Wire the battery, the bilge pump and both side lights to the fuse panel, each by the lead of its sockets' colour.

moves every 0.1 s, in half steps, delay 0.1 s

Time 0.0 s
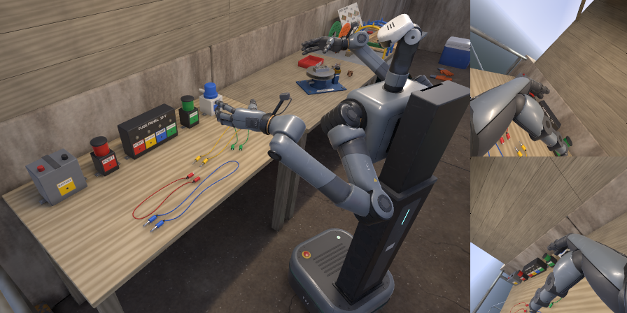C539 R591628605425518436436507576096t517487622i529606624m506607625r482607621e705673588 L499629474470510595596501530096t517513622i529394623m506393625r482393621e602679407

hold
B500500503
B500500510
B500500522
R498500499 L499500497 B500500534
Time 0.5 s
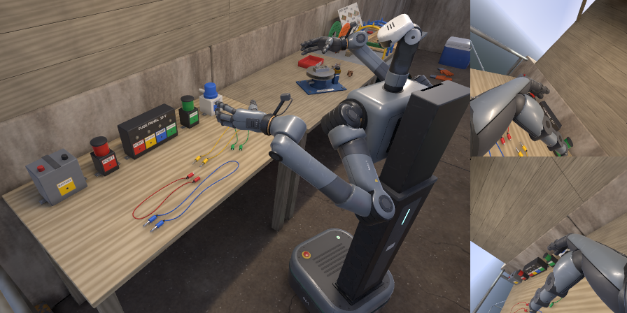C539 R589628604426518435435507575096t517487622i529606624m506607625r482607621e704673589 L499629472469510595595502531096t517513622i529394623m506393625r482393621e603679407

B500500544
B500500551
R499500497 L501500498 B500500559
B500500566
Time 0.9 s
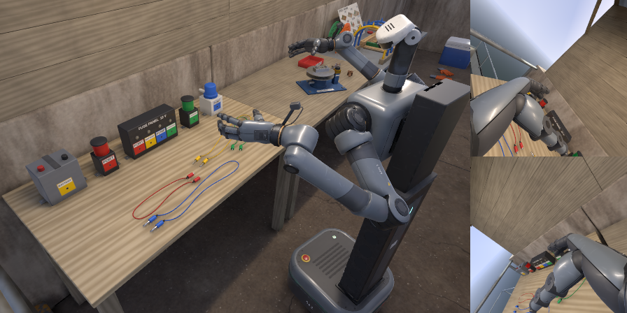C539 R573628596436518425425508566096t517487622i529606624m506607625r482607621e691673595 L502629452457510590590501544096t517513622i529394623m506393625r482393621e612679403

L501500498 B500500572
R498498499 B500500576
B500500580
B500500582
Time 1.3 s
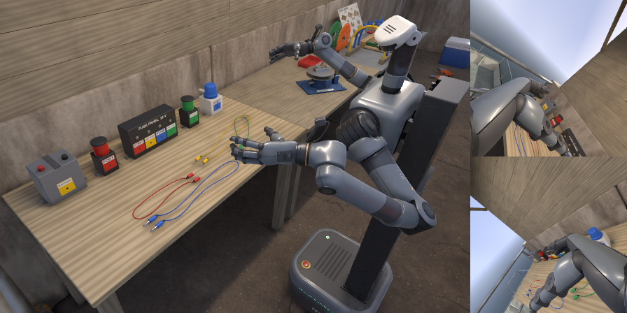C539 R550627578453518413413508548096t517487622i529606624m506607625r482607621e667673603 L512629423438510578579502562096t517513622i529394623m506393625r482393621e629679399

R501500498 B500500582
B500500580
B500500577
B500500573
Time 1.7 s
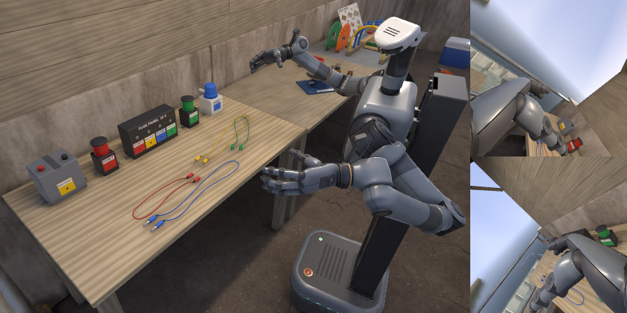C539 R530628554476518405404508526096t517487622i529606623m506607625r482607621e637673606 L530629394421510561562501579096t517513622i529394623m506393625r482393621e650679399

B500500568
B500500562
R501500503 B500500554
B500500544
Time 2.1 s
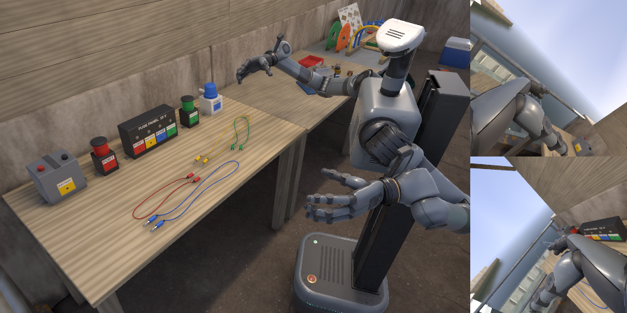C539 R518628530495518402401508507096t517487622i529606623m506607625r482607621e612673603 L549629374411510545545501589096t517513622i529394623m506393625r482393621e667679402

L499500502 B500500534
B500500524
R501500503 B500500514
R501500504 L499498502 B503500508
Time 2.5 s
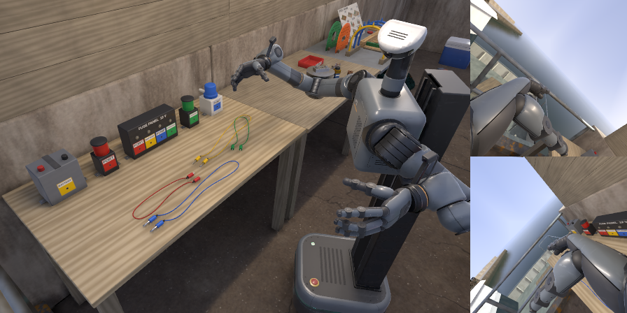C539 R514628519504518402400508497096t517487622i529606624m506607625r482607621e599673599 L560629366407510536536501593096t517513622i529394623m506393625r482393621e675679406

B513500515
R497502501 L497500501 B527501533
R491504497 B539502551
R485506495 B544502557
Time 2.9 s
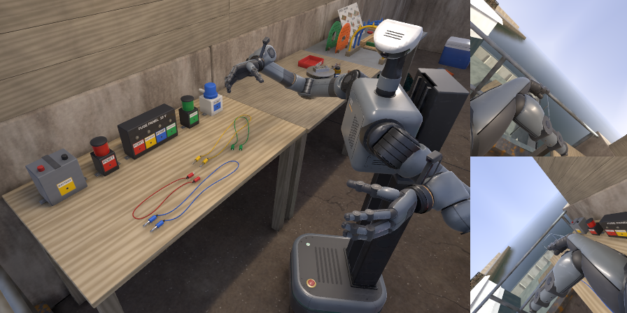C539 R506627512510518402401507491096t517487622i529606624m506607625r482607621e588673598 L562628362405509529530502595096t517513622i529394623m506393625r482393621e674679408

L493504495 B541502550
B530501536
B514500517
R515494505 L511496504
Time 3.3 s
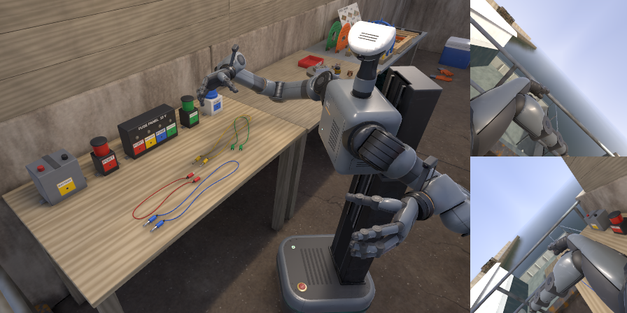C539 R485628493524518405403508477096t517487622i529606623m506607625r482607621e554673589 L561629353402510516516501599096t517513622i529394623m506393625r482393621e668679416

hold
hold
hold
hold
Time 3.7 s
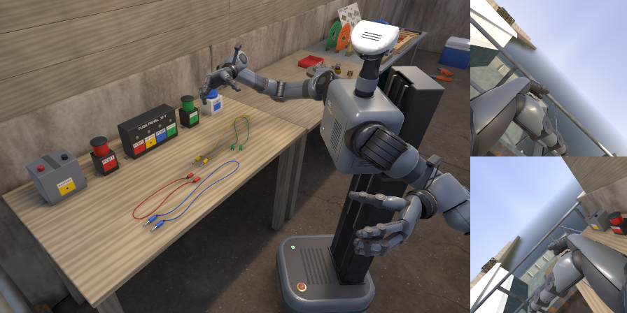C539 R487627495523518404403507477096t517487622i529606623m506607625r482607621e554673590 L563629354402509517517502599096t517513622i529394623m506393625r482393621e668679416

R498500499
hold
hold
hold
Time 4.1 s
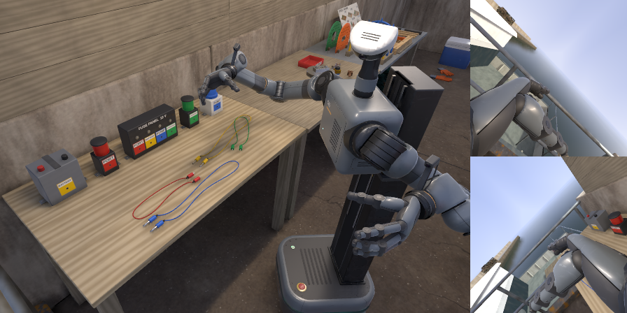C539 R487627495524518404403507477096t517487622i529606623m506607625r482607621e554673589 L562629354402510517517502599096t517513622i529394623m506393625r482393621e668679416

hold
Rm500495500r500499500
Rm500471496r502482501
Rm500447478r504452490
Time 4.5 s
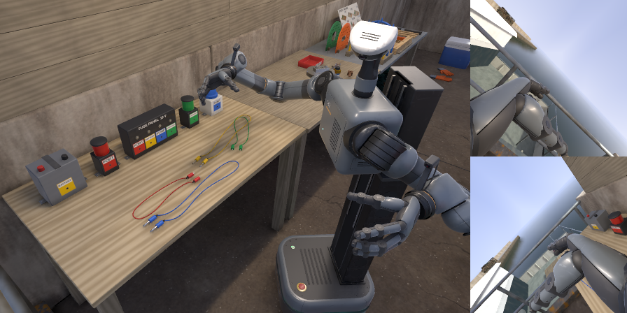C539 R487628495524518404403508477096t517487622i529606623m506604625r482606621e553673589 L562629354402510517517501599096t517513622i529394623m506393625r482393621e668679416

Ri500499500m500447461r505438462
Rm500468457r503456451
Rm500489472r501482462
Rm500499489r500497480
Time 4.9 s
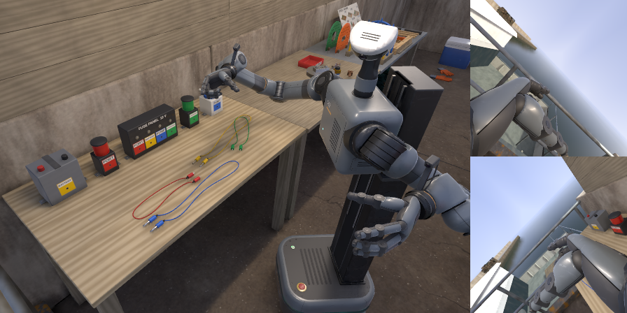C539 R487628495524518404403508477071t517487622i529605624m506545582r487541580e553673589 L562629354402510517517501599096t517513622i529394623m506393625r482393621e668679416

Rm500499496r500500492
Rt500502501i499494502r500500495
R502508507502504494500t500507502i499490502
R502516518506508487500t500511502
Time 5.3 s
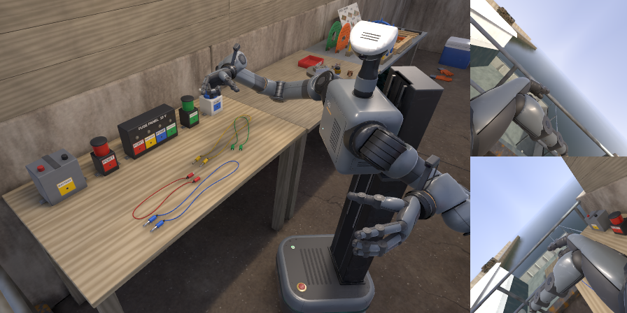C539 R487628495523518404403508478068t517488622i529602625m506544575r487540567e553673589 L562629354402510517517501599096t517513622i529394623m506393625r482393621e668679416

R504524531510512482500t500508501
R504530542512516477500t500505500i500497499
R505540553514520471500t500503500
R505546563518524468500t500504500i500497500
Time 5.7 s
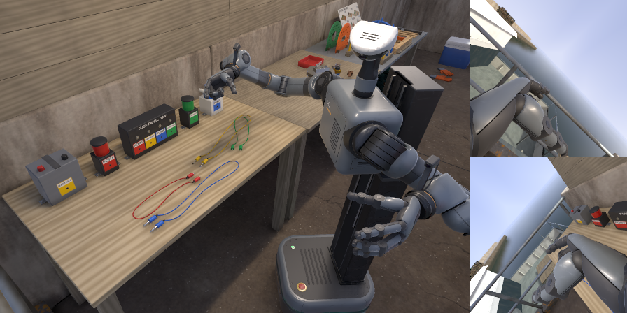C539 R487634502516522404404524489054t517498624i528593625m506544575r487540567e559670596 L562629354402510517517502599096t517513622i529394623m506393625r482393621e668679416

R507552570519526469500t500505501i500495501
R508556575521528471500t500519500i498482500m500500497r500500498
R508562579524528474500t499500500i500500499m500501500r500501500
R508568586525528477500t500512499i499489499m500500499r500500499
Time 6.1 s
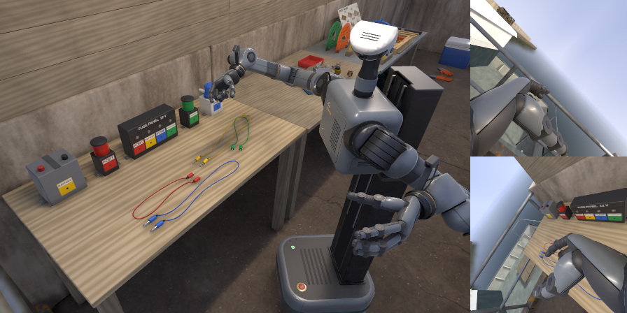C539 R488646517503534406412545513036t517510625i527582626m506544574r487540566e571661605 L562629354402510517517502599096t517513622i529394623m506393625r482393621e668679416

R510574586526526481500t500492499i501509500m500500502r500500501
R511578584526524486500
R510578582528518493500m500500501
R510582580529514497500e551504505
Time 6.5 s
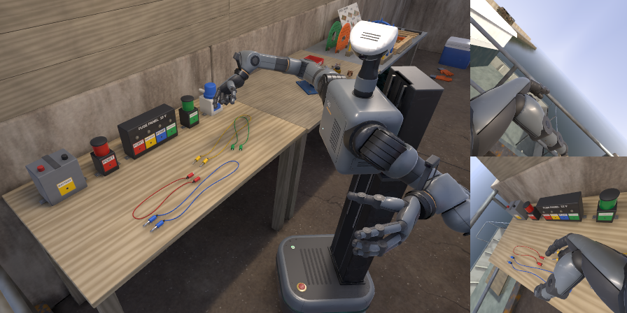C539 R490663536491551415422550538045t517505624i527589625m506544575r487540566e585654610 L562629354402510517517502599096t517513622i529394623m506393625r482393621e668679416

R512586574529508502500
R512590570530504504500t500499500
R511592565533496509500
R513596560534490512500
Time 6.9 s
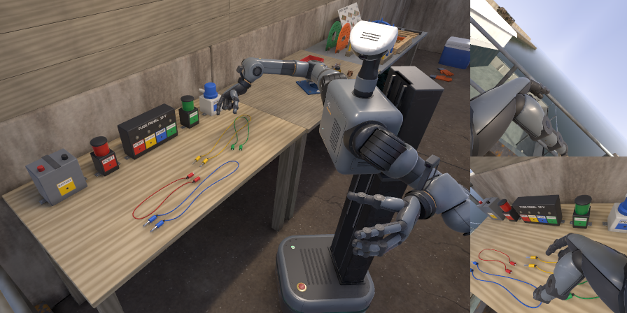C539 R492682552486568428423539551048t517502624i528590625m506544575r487540566e596656611 L562629354402510517517502599096t517513622i529394623m506393625r482393621e668679416

R515600548534484512500
R515602537535480514500
R514596520533476514500
R513584505530474511500
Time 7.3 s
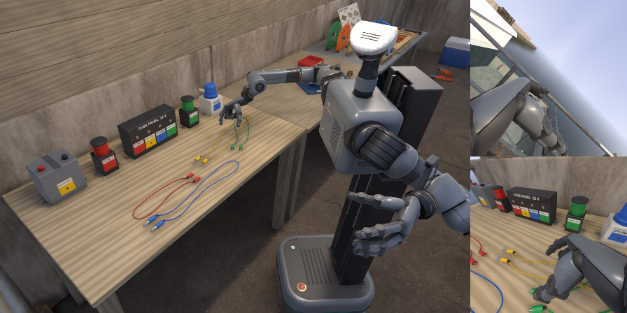C539 R495704563486582445414517548048t517502624i528590625m506544575r487540567e605660610 L562629354402510517517502599096t517513622i529394623m506393625r482393621e668679416

R511566493525476507500
R506550487520480505500
R505534487513486505500
R501524490508490503500
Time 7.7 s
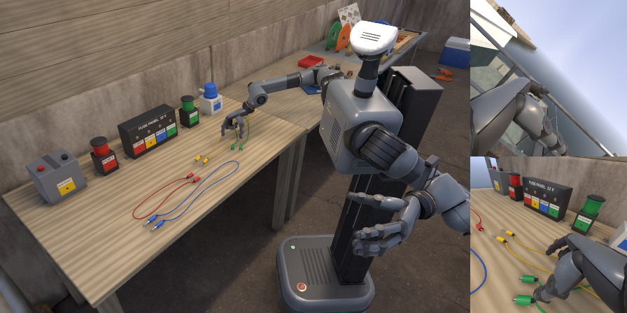C539 R497717561490590458406506534048t517502624i528590625m506544575r487540567e606661609 L562629354402510517517502599096t517513622i529394623m506393625r482393621e668679416

R500512494504494501500
hold
hold
R489506488
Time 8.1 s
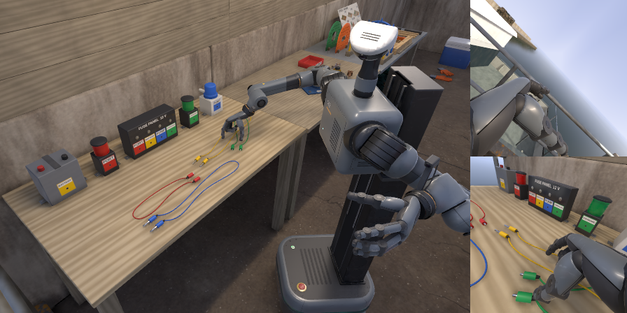C539 R497719560490591460405504531048t517502624i528590625m506544575r487540567e605662609 L562629354402510517517502599096t517513622i529394623m506393625r482393621e668679416

R479512476501498498500
R474520472
R478528478500496500500
R488528487
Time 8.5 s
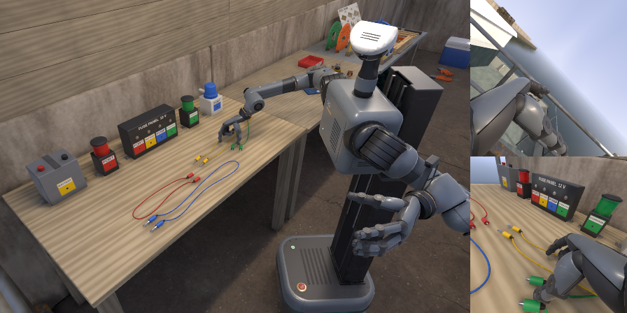C539 R493723556492591460405504530048t517502624i528590625m506544575r487540567e600665609 L562629354402510517517501599096t517513622i529394623m506393625r482393621e668679416

R498524493
R510514497
R521508501e519500500
R527504501e525496500
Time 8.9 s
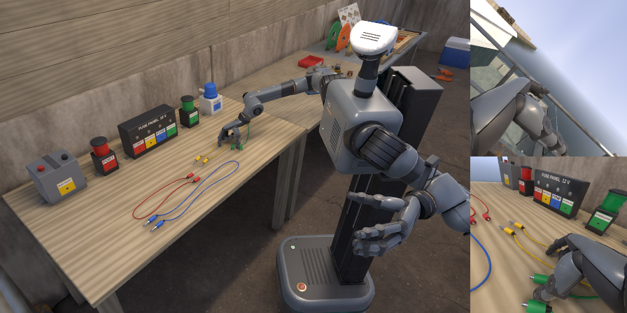C539 R493727555492591460404504529048t517502624i528590625m506544575r487540567e598668607 L562629354402510517517502599096t517513622i529394623m506393625r482393621e668679416

R530504498
R526504498
R520504498t498499500
R511502500
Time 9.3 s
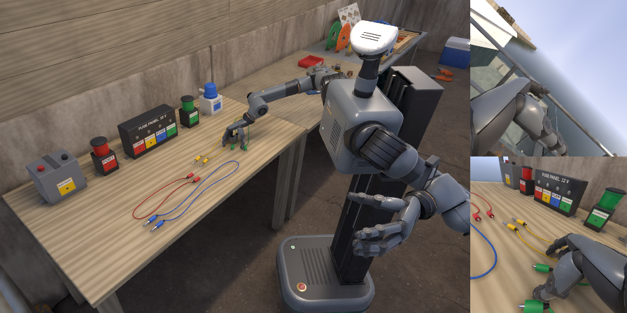C539 R498727554492591459404504529047t518503624i528590625m506544575r487540567e603667608 L562629354402510517517502599096t517513622i529394623m506393625r482393621e668679416

R506504500t498498500
hold
Rt498500498i500499498
Rt499505493i500493491
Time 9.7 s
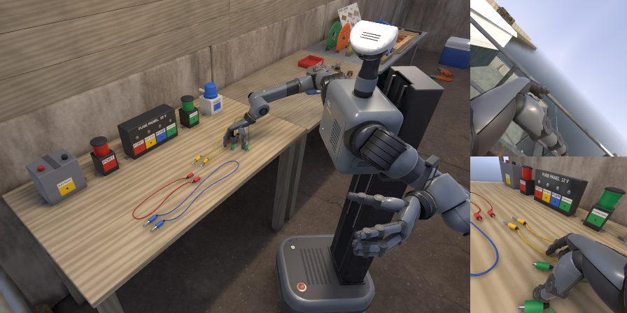C539 R499727554492591459404504529047t518503624i528590625m506544575r487540567e604666608 L562629354402510517517501599096t517513622i529394623m506393625r482393621e668679416

R500504500t499512484i499488484
Rt499512486i499489487
Rt500510490i499490492
Rt500510497i499490498
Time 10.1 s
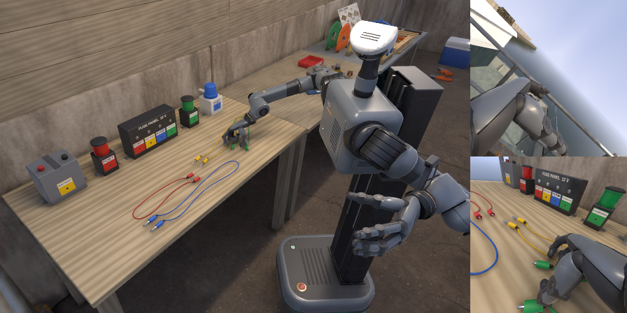C539 R499728554492591460404504529028t517515609i527577610m506544575r487540567e604666608 L562629354402510517517502599096t517513622i529394623m506393625r482393621e668679416

Rt500506499i499494499
Ri499495500
hold
Rt500501500
Rt500502500i500499500
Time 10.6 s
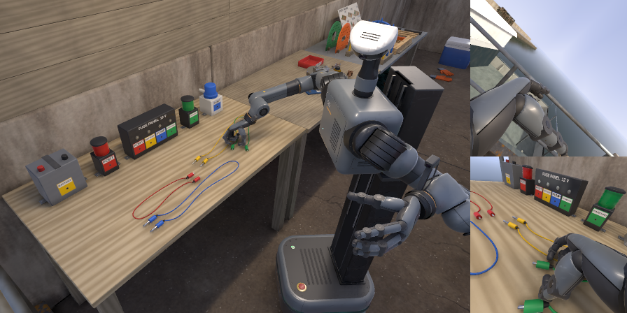C539 R499728554492591460404504529017t517522607i526567609m506544575r487540567e604666608 L562629354402510517517502599096t517513622i529394623m506393625r482393621e668679416

Rt500503500
Rt501501499i500497499
Rt501506498i500493497m500500497r500500498
Rt500501500i500499500m500500499r500500501
R499504497i500503501m500500501r500500501
